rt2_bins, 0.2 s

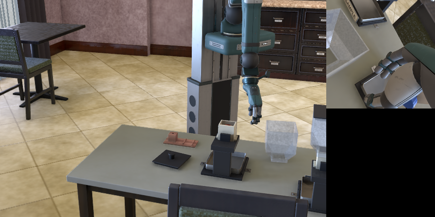R 434 -190 906, -21 6 -98, 88 -42 -21, 43, tips 15 18 124, 24 76 125, 6 76 126. Base. Camera 1693 -1330 1585, -81 46 -36, 50 87 -1

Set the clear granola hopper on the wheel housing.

0 132 133 130 148 129 81 140 128 128 128 128 128 128 128 128 128 128 128 128
